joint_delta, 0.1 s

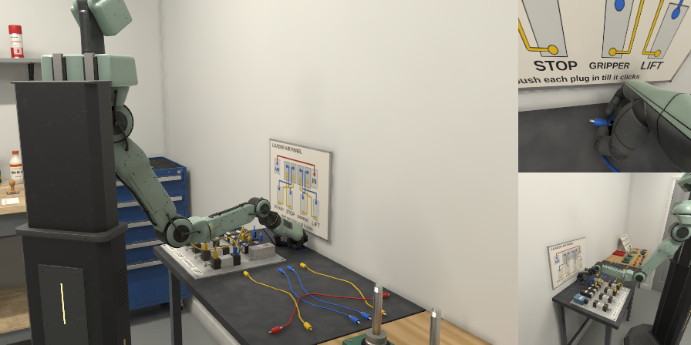R joints 38 23 76 -5 -54 49, 653 -421 -9, 47 12 -88, 24 -97 0, 12, tips 22 34 128, 23 79 131, 7 52 89, -14 49 80. Torso joints 668. Base. Camera -1187 -768 651, 95 24 -19, 25 -97 0

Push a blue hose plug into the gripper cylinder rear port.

R506499492534515457498t500501500i500498500m500501501r500500500 B500500500
